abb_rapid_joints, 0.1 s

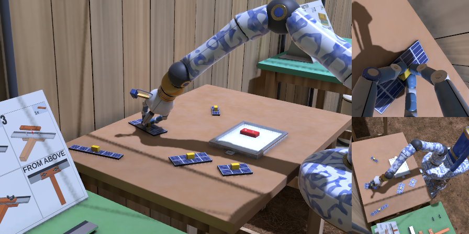R joints 2 54 22 81 99 -29 -34, 757 78 27, 64 -14 -76, 19 -92 33, 8, tips 0 -16 147, 6 3 147, -11 8 147. Torso joints 519. Camera -203 1168 592, 57 -74 -36, -79 -62 2
MoveAbsJ [2.1,53.7,22.2,81.0,98.5,-29.1,-33.9], vmax, fine, tool0;
g_MoveTo 8.0;
Set_thumb [0.0,-15.7,146.6];
Set_index [6.2,3.5,147.3];
Set_middle [-11.0,7.6,146.6];
Set_torso [519.0];

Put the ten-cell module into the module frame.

g_MoveTo 0.0;
Set_thumb [0.0,-5.0,142.6];
Set_index [-2.7,-1.4,140.2];
Set_middle [0.7,-0.3,140.6];
